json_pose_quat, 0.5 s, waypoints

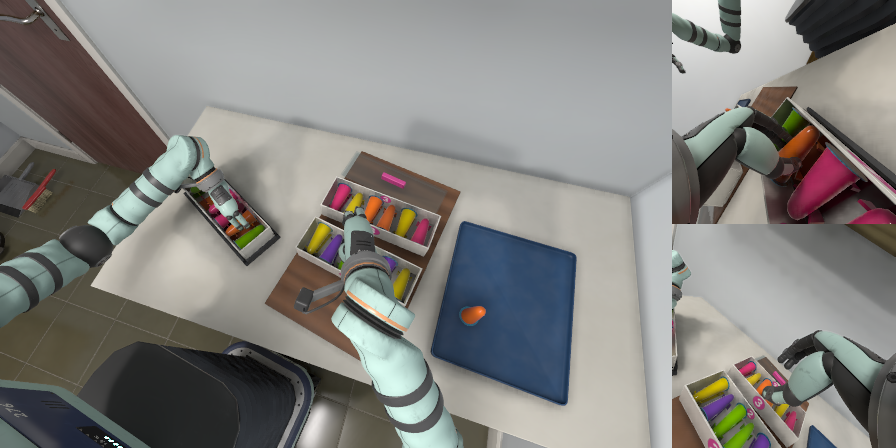R 496 -200 273, 22 31 -93, 92 26 30, 38, tips 13 14 104, 18 64 105, 3 65 105. L 501 111 57, -1 -12 -99, 40 91 -12, 22, tips 12 -22 104, 18 -55 105, 4 -56 105. Base. Camera 317 -292 760, 36 22 -91, 43 -90 -5
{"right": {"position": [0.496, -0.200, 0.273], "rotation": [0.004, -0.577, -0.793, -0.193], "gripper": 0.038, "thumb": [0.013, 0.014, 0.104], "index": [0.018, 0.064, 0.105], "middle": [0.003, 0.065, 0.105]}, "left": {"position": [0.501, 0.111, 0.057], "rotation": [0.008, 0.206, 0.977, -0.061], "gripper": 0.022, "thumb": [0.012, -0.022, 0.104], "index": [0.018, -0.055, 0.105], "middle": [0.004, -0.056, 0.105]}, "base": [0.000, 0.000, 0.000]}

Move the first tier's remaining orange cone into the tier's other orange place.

{"right": {"index": [0.018, 0.065, 0.105], "middle": [0.003, 0.066, 0.105]}, "left": {"position": [0.501, 0.110, 0.049], "rotation": [0.010, 0.206, 0.977, -0.060], "gripper": 0.007, "thumb": [0.013, -0.034, 0.101], "index": [0.018, -0.048, 0.103], "middle": [0.004, -0.052, 0.104]}}
